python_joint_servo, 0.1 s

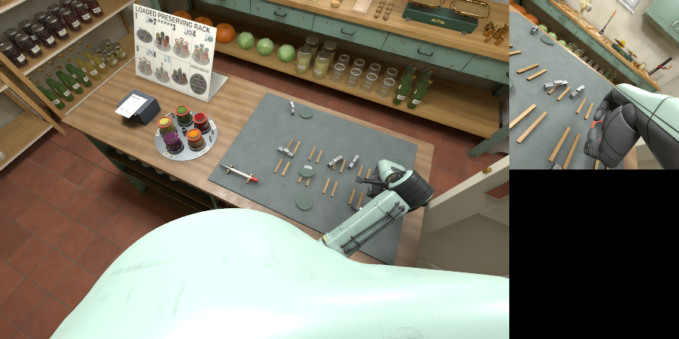R joints 73 14 106 17 -86 -24, 318 -500 68, 1 1 -100, 72 -69 0, 7, tips 22 37 129, 24 75 130, 8 52 90, -13 49 80. Torso joints 653. Head -17 60. Camera 94 -19 796, 48 -14 -87, -29 -96 0
arm.servo_j([1.266, 0.244, 1.844, 0.298, -1.509, -0.424])
arm.gripper.move(0.007)
arm.move_thumb(0.022, 0.037, 0.129)
arm.move_index(0.024, 0.075, 0.130)
arm.move_middle(0.008, 0.052, 0.090)
arm.move_ring(-0.013, 0.049, 0.080)
torso.move(0.653)
head.move(-0.289, 1.050)

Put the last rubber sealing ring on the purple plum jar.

arm.servo_j([1.322, 0.281, 1.776, 0.296, -1.460, -0.441])
arm.move_thumb(0.022, 0.038, 0.128)
arm.move_index(0.023, 0.075, 0.130)
arm.move_middle(0.007, 0.052, 0.090)
arm.move_ring(-0.013, 0.049, 0.079)
